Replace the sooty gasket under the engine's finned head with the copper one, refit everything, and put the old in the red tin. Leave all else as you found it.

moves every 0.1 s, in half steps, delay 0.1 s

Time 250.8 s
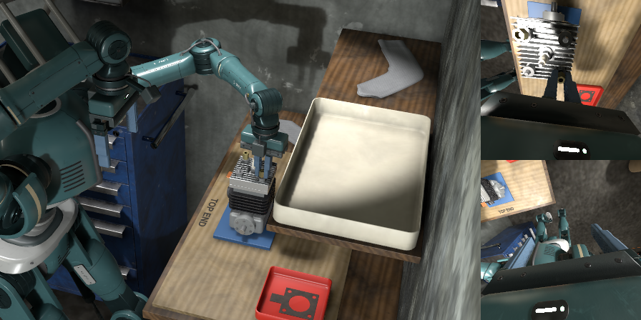C536 R448681503500600499470499405110e390655465 L523757582500600500587500451013e485706647

L500500500499606498500e500500500
L500500500499604498500
L500500500499606498500
L498500501500604500500
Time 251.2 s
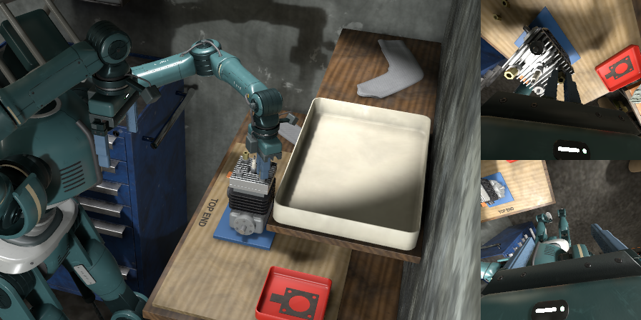C536 R448681503500600499470499405110e390655465 L523757582500600500527500404013e485707646

L499500502500604500500
L499500502499606498500
L499500502499590498510e499498502
L499500502500518500509
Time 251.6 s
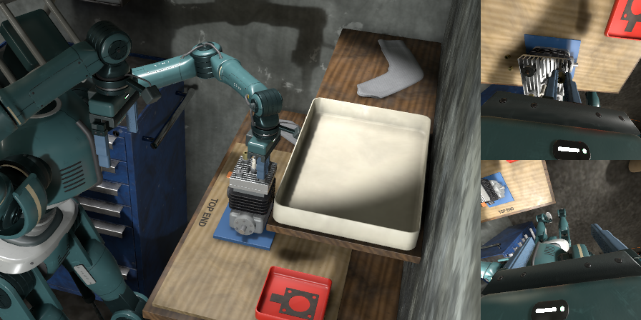C536 R448681502500600499470499405110e390655465 L523757582500600500450500413013e485709647

L500498500500438500500
L502500499500402500500
L500500500498396501500
L500500500498394501500
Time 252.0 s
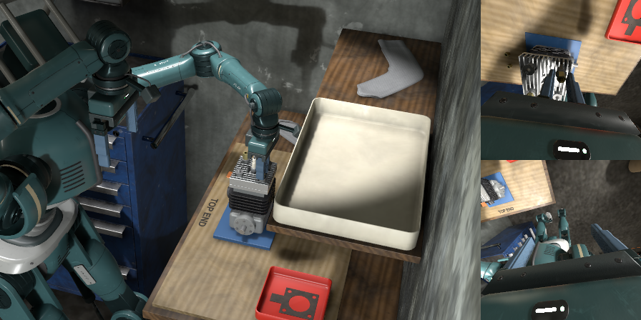C536 R448681503500600499470499405110e390655465 L523757582500600501472501404022e485708647

L500500500499394502500
L500500500501396502500e499490498
L500500500500396500500
L499500498500394500500
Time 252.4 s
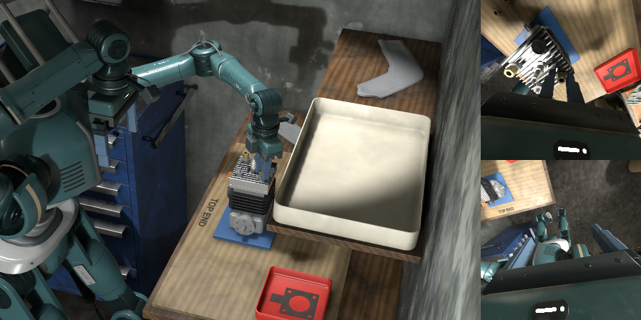C536 R448681503500600499470499405110e390655465 L523757582500600500549500413022e485707647

L500502500499396502500
L500500500498394501500e498490501
L500500500500410500478
L500498500500482500500
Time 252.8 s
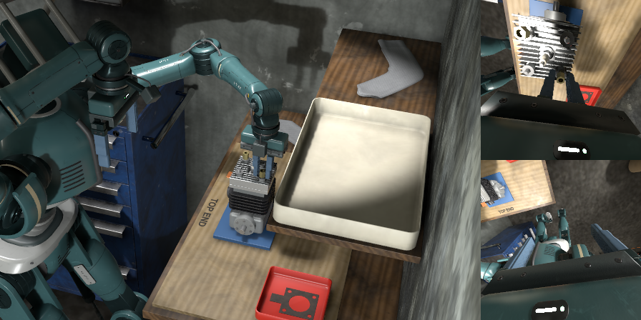C536 R448681503500600499470499405110e390655465 L523758582500600500596500474022e485706647

L500500500500562500500
L500500500500598500500
L500500500499606498500
L500500500499606498500e500500500
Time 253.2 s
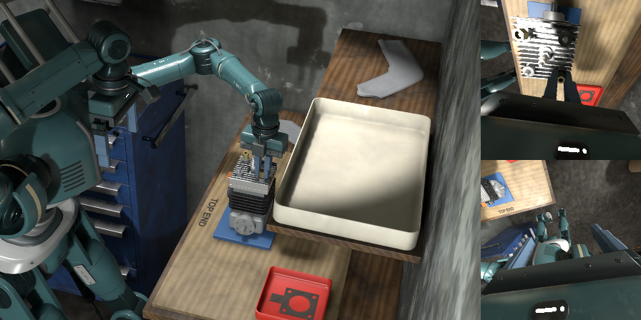C536 R448681503500600499470499405110e390655465 L523757582499600500587500451013e485706647

L500500500501604498500
L500500500501606498500
L500500500499606498500
L500500500499604498500
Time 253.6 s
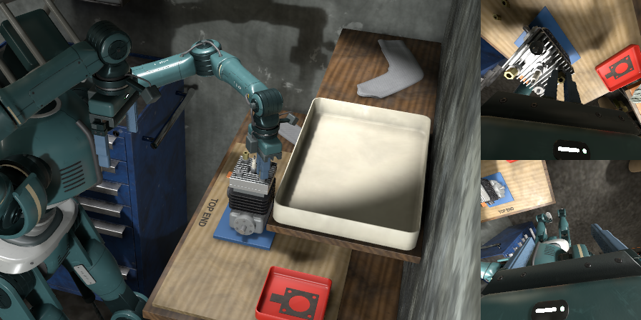C536 R448681503500600499470499405110e390655465 L523757582499600500526500403013e485707646

L501500502499604498500
L501500502499604498500e499498502
L501500502499590498510
L501500502499518498509
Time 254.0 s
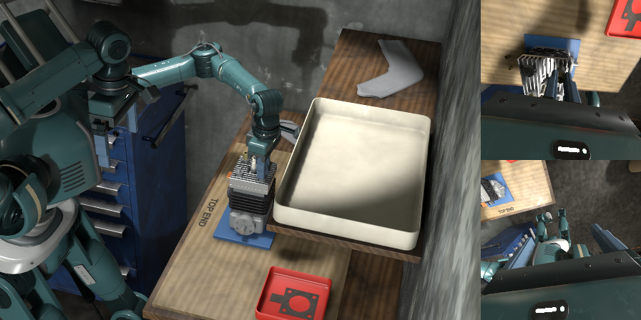C536 R448681503500600499470499405110e390655465 L523757582499600500450500413013e485708646

L501500502499438498500
L500500500500402500500
L499500498498396501500
L500500500498394501500
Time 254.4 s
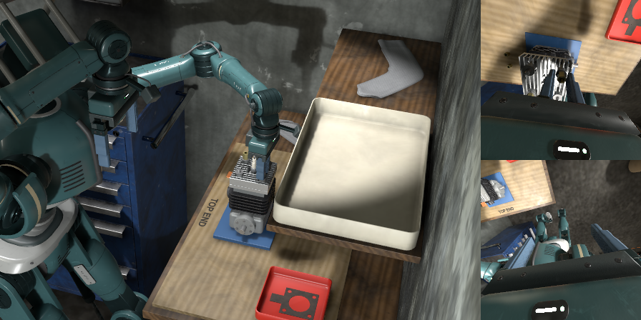C536 R448681503500600499470499405110e390655465 L523757582500600500472500404022e485708647

L500500500500396500500e498490501
L500500500501394502500
L499500498500394500500
L500500500500396500500
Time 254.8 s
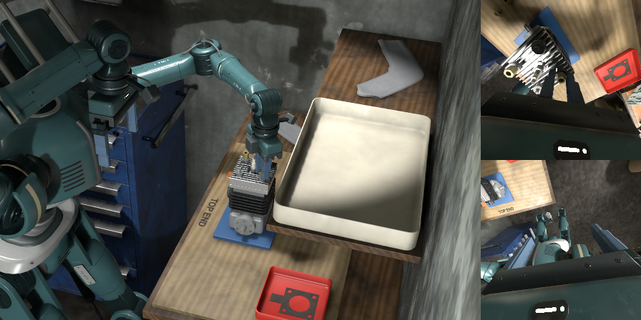C536 R448681503500600499470499405110e390655465 L523757582500600500550500413022e485707647

L500500500498396501500
L500500500498394501500e498490501
L500500500499408502478
L500498500500478500500
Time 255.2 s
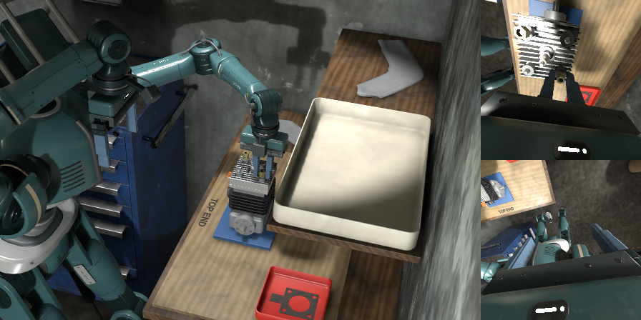C536 R448681503500600499470499405110e390655465 L523758582500600500597500474022e485706647

L500500500500546500500
L500500500500548500500
hold
L500500500500504500500
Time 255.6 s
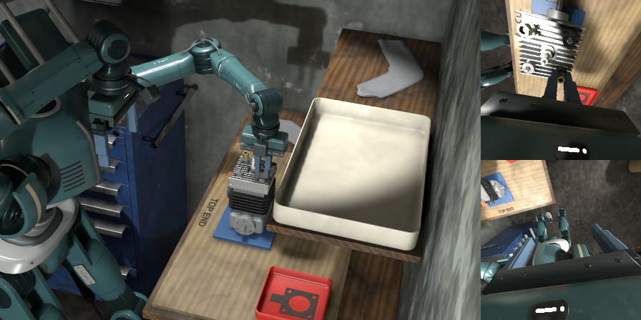C536 R448681503500600499470499405110e390655465 L522757582499600500595500468013e485706647

hold
hold
L500500500499538498500
L500500500501578498500
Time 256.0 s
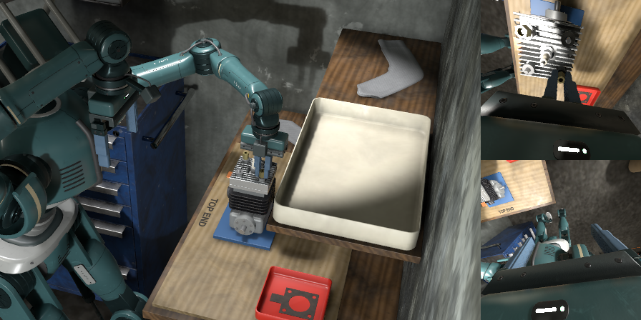C536 R448681503500600499470499405110e390655465 L522757582499600500594501466013e485706647

L500500500501592498500
L500500500499592498500e500500500
L500500500499592498500
L500500500499590498500
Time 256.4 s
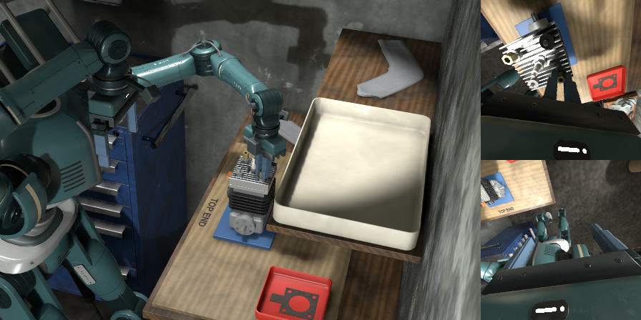C536 R448681503500600499470499405110e390655465 L523757582499600500556500417013e485707647

L500500500499578498500
L500500500499566498500
L498500501499560498500
L499500502500556500500
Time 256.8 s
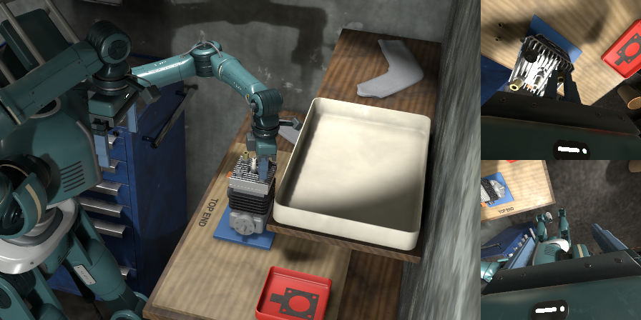C536 R448681503500600499470499405110e390655465 L523757582500600500503500400013e485708646

L501500502500536500500
L501500502500514500500
hold
hold
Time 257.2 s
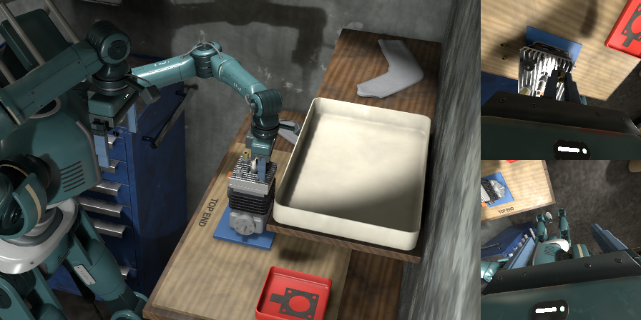C536 R448681503500600499470499405110e390655465 L523757582500600501478500402014e485708646

L501500502500504500514
hold
hold
L500500500
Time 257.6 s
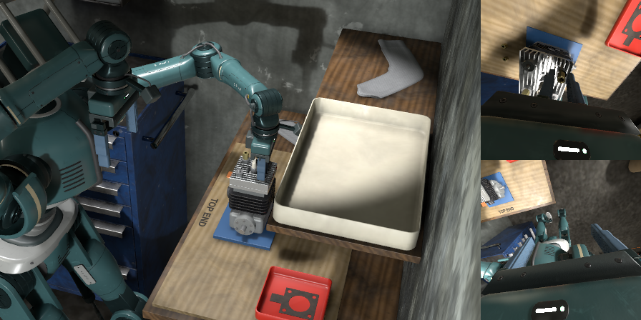C536 R448681503500600499470499405110e390655465 L523757582500600501477501403027e485708646

hold
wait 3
L500466506
L501432518500494500500e490468509
L503424543500466500500e481464523
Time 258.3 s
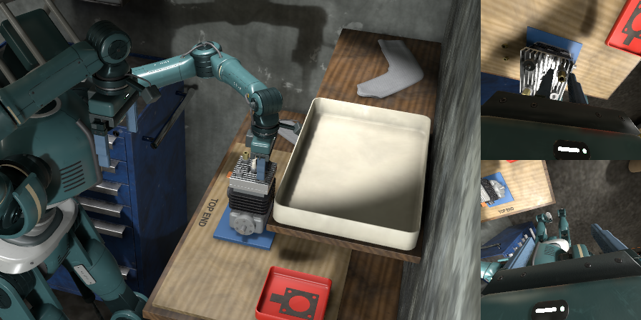C536 R448681503500600499470499405110e390655465 L523755583500600501476500403028e485708647

L505436565500436500500
L507462583498424501500
L510488594500422500500
L510502601501422502500
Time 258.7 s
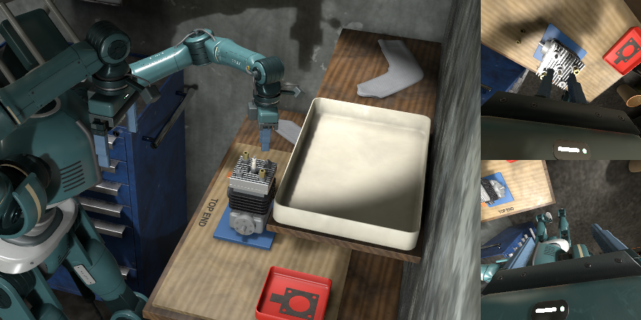C536 R448681503500600499470499405110e390655465 L524741596500600500516500401028e480702654

L509506599500422500500
L509518597500422500500
L507536589500422500500
L507560575500422500500e468520537
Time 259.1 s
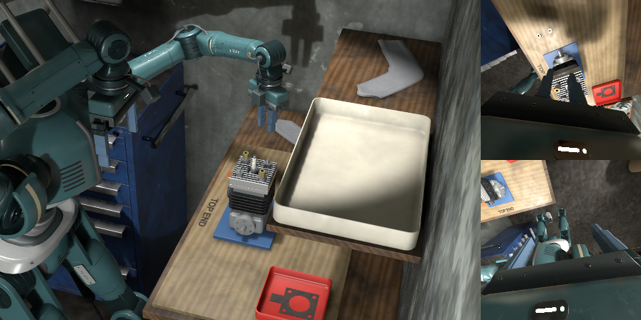C536 R448681503500600499470499405110e390655465 L526743617500600500568500427028e472706666

L506578554501422502500
L505590536500422500500
L504598522500422500500
L502598514500422500500
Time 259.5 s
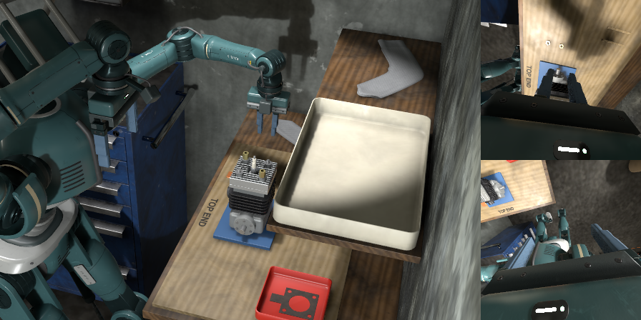C536 R448681503500600499470499405110e390655465 L527759630500600500598500478028e466711673

L501600510500422500500
L503598510500422500500
L503596512498426501500
L501584510498454499500e504516499
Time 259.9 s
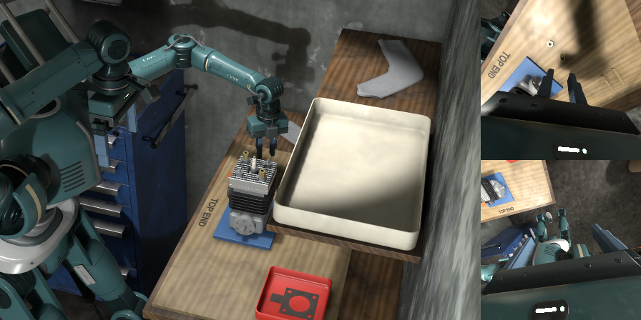C536 R448681503500600499470499405110e390655465 L527781633500600500593500537028e466717674

L500566508e505510497
L501538504
L500512500500500500500
hold
